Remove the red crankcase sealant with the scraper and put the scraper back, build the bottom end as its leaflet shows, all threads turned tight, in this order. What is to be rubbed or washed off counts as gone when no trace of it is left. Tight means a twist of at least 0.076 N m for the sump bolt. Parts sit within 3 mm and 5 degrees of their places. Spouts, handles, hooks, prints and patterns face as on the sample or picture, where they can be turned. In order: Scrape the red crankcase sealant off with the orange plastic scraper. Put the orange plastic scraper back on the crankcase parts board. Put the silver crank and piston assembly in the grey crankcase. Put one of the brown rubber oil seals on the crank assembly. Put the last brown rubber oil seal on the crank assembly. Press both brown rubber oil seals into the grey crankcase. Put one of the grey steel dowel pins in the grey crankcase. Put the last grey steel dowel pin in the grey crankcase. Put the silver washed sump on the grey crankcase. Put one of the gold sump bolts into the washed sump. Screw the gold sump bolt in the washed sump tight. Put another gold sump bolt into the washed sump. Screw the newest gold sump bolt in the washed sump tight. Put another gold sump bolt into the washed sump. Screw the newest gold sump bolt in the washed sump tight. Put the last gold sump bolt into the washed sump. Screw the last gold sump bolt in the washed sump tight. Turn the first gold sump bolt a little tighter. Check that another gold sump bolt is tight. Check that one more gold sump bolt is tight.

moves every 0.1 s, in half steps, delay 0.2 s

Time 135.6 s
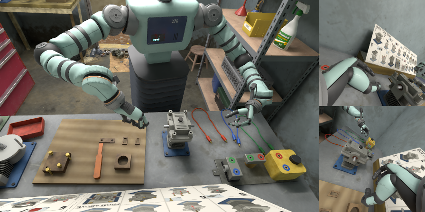C547 R478623337502600504590500457017t514518590i514559592m505537563e400587391 L576632359404526490490500600012t513478604i513444605m505463562e619624460

R388514467498540503500t501503500
R390518468498540503500t501504500
R391522466499540502500t500503499i500495498m500500499
R392528467499540502500t500501500i500499500m500500499
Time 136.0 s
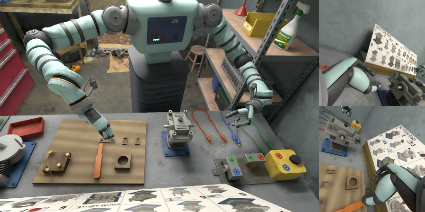C547 R450628328502600503570501429014t514521590i514557592m505537563e390581401 L576632359404526490490500600012t513478604i513444605m505463562e619624460

R394532468498542503500t500502499i501497499
R400542469498542503500t500500501i500502501m500500501
R410550473498540503500m500500501
R428556478498540503500
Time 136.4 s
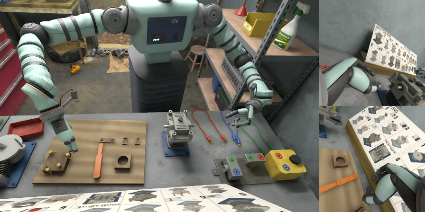C547 R430635322501600502548501412011t514522590i515555591m505537562e386580406 L576632359404526490490500600012t513478604i513444605m505463562e619624460

R447562484499538502500
R468558491497530501500
R483550497496522503500
R494536499499514502500
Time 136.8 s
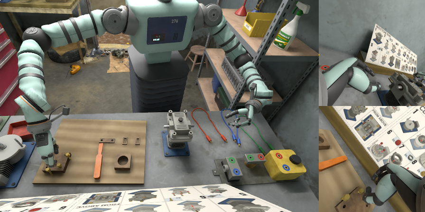C547 R416650317501600500521500402012t514522591i515557592m505537563e386585407 L576632359404526490490500600012t513478604i513444605m505463562e619624460

R502520501
R503508504499502502500
hold
hold
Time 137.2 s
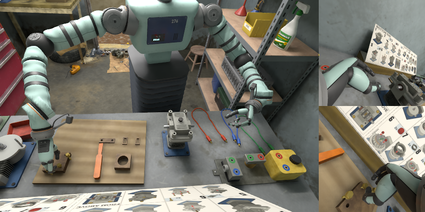C547 R416654317500600500516500401012t514522591i515557592m505537563e387589406 L576632359404526490490500600012t513478604i513444605m505463562e619624460

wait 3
R502494501
R503494502
hold
hold
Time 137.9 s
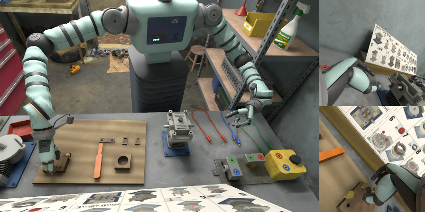C547 R416654317500600500516500401012t514522591i515557592m505537563e387589406 L576632359404526490490500600012t513478604i513444605m505463562e619624460

R501500503
R499504502500502500500
R499510502
R501512503500502500500
